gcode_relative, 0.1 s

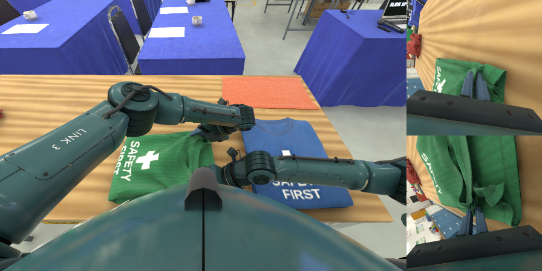R 276 25 834, -1 73 -68, 0 -68 -73, 8. L 486 31 832, 23 71 -66, -1 -68 -73, 8. Base. Head 0 52. Camera 104 0 1314, 62 0 -79, 0 -100 0

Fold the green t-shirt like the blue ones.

T1 G91 G1 X0.3 Y-0.2 Z-0.5 A0.0 B0.0 C0.0 S6.8
T2 G91 G1 X0.1 Y0.8 Z-0.4 A0.0 B0.0 C0.0 S6.8
